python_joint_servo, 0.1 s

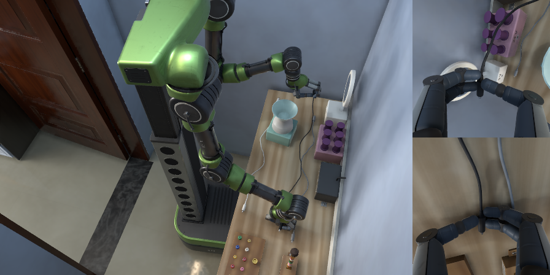R joints 12 -1 72 0 -104 1, 377 -285 818, 13 -3 -99, 97 -22 13, 8, tips 0 -13 126, 12 12 130, -12 13 131. L joints 3 -14 126 1 -104 -9, 475 220 1086, 74 -9 -67, -66 8 -74, 2, tips 0 9 123, 12 -9 130, -12 -11 131. Torso joints 828. Base. Camera 282 -830 2318, -17 53 -83, 98 16 -10
right.servo_j([0.213, -0.014, 1.256, 0.003, -1.809, 0.010])
right.gripper.move(0.008)
right.move_thumb(0.000, -0.013, 0.126)
right.move_index(0.012, 0.012, 0.130)
right.move_middle(-0.012, 0.013, 0.131)
left.servo_j([0.046, -0.245, 2.193, 0.024, -1.810, -0.164])
left.gripper.move(0.002)
left.move_thumb(0.000, 0.009, 0.123)
left.move_index(0.012, -0.009, 0.130)
left.move_middle(-0.012, -0.011, 0.131)
torso.move(0.828)
base.move(0.000, 0.000, 0.000)

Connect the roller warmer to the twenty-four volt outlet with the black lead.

right.servo_j([0.214, -0.008, 1.238, 0.002, -1.789, 0.009])
right.gripper.move(0.011)
right.move_thumb(0.000, -0.017, 0.130)
right.move_index(0.012, 0.009, 0.130)
right.move_middle(-0.012, 0.014, 0.131)
left.servo_j([0.044, -0.242, 2.192, 0.024, -1.813, -0.162])
left.gripper.move(0.000)
left.move_thumb(0.000, -0.006, 0.114)
left.move_index(0.012, 0.007, 0.119)
left.move_middle(-0.012, 0.008, 0.118)
